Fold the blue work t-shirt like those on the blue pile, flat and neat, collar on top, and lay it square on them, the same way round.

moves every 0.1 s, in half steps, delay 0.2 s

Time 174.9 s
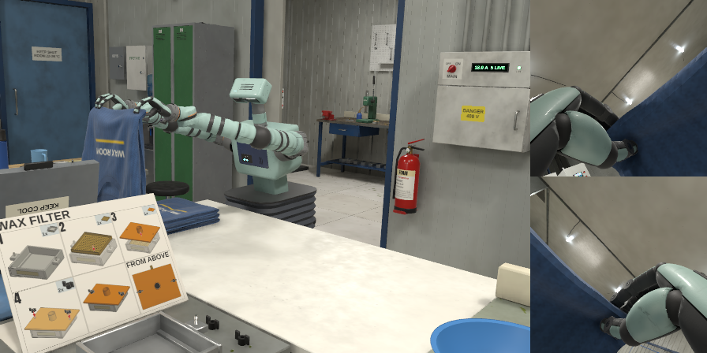C511 R350539724440541431473409470004t513532604i519548605m503549605e394559834 L395539685440541431527591531004t514468604i517451606m504452605e497562741

R504500506 L503500503
R504506506501500498500 L504504506
R504510506503500497500 L503510508503500499500
R505514509503500497500 L505514509503500497500
R508518510503500497500 L506516511503500497500
R508520512504500495500 L506520511503500497500
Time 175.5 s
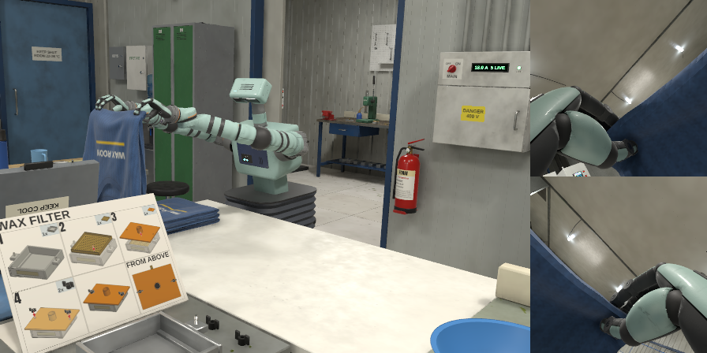C511 R350541724440542432472409468004t513532604i519548605m503549605e393559834 L395541685440542432528591532004t514468604i517451606m504452605e498563741

R509524513504500495500e491504509 L508524512504500495500e506506496
R511528514506500496500 L511526514506500496500
R514528517506500496500 L515528516507500494500
R518532519507500494500 L516532518507500494500
